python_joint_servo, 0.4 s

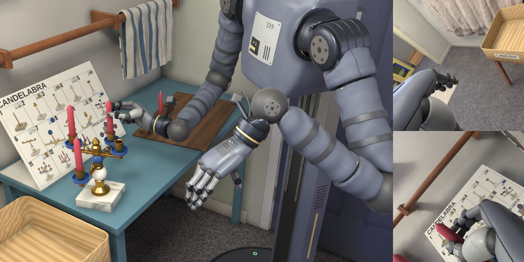R joints -3 23 -40 101 99 86 4, 479 -272 258, 99 -12 5, -13 -98 12, 13, tips 19 33 124, 24 62 126, 6 61 125, -10 43 56, -22 42 51. L joints -5 41 3 144 32 -94 30, 387 278 313, 0 0 -100, -100 0 0, 96, tips 15 12 123, 21 -105 124, 4 -107 125, -13 -107 122, -28 -104 102. Torso joints 848. Base. Camera 735 935 882, -36 -79 -49, -91 40 3
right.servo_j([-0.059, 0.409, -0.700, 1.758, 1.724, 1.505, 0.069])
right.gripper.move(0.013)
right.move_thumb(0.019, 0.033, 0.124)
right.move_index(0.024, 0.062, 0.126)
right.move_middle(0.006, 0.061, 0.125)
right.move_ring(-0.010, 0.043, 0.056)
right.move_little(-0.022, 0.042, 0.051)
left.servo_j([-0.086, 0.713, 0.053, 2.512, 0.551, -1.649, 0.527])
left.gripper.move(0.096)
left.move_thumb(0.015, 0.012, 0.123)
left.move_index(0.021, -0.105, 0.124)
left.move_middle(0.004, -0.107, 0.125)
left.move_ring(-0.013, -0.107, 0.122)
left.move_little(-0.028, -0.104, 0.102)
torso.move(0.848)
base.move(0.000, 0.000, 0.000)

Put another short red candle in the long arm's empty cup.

right.servo_j([-0.058, 0.404, -0.700, 1.739, 1.724, 1.502, 0.082])
right.gripper.move(0.000)
right.move_thumb(0.019, 0.047, 0.119)
right.move_index(0.023, 0.055, 0.124)
right.move_middle(0.006, 0.055, 0.123)
right.move_little(-0.021, 0.041, 0.051)
left.servo_j([-0.081, 0.712, 0.048, 2.509, 0.550, -1.651, 0.528])
left.move_middle(0.005, -0.106, 0.125)
